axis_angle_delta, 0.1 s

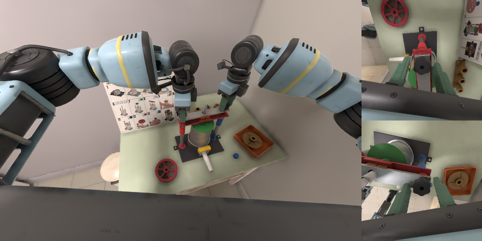R 540 -166 267, -1 0 -100, 68 -73 -1, 45. L 479 13 269, 0 -1 -100, 100 3 0, 45. Base. Camera 161 4 615, 64 3 -77, 5 -100 0

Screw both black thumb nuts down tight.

right position: 0.0 0.0 0.1; gripper: 0.5
left position: 0.0 0.0 0.0; rotation: -0.05 0.08 -1.00 0.2; gripper: 0.5
base: 0.0 0.0 0.0
